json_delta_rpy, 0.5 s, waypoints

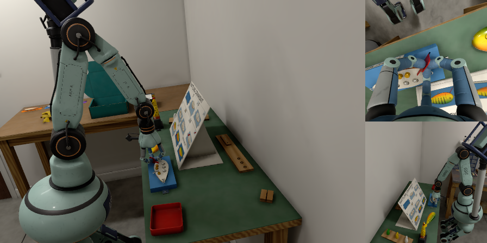R 259 64 29, 0 7 -100, 78 63 5, 2, tips 0 -10 132, 7 5 133, -6 5 132. Base. Camera 238 -937 625, 15 91 -40, 97 -21 -10

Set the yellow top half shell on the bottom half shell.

{"arm": {"position": {"x": 0.1, "y": -0.1, "z": 0.1}, "grip": 0.12, "thumb": {"thumb_x": 0.0, "thumb_y": -6.2, "thumb_z": 0.0}, "index": {"index_x": 6.8, "index_y": 3.6, "index_z": -0.1}, "middle": {"middle_x": -6.8, "middle_y": 3.7, "middle_z": -0.1}}}
